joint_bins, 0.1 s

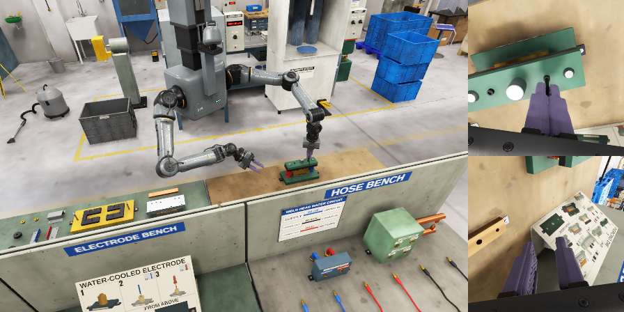R joints 41 34 -88 117 11 -52 120, 446 42 1047, 67 49 -56, 17 63 76, 27. L joints 86 42 -109 70 -69 4 64, 562 367 1019, 0 1 -100, 82 58 0, 4. Torso joints 589. Base. Camera 1206 -856 2072, -58 53 -62, 69 72 -3

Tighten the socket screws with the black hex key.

128 128 128 128 128 128 128 72 128 127 128 127 128 128 128 1 128 128 128 128
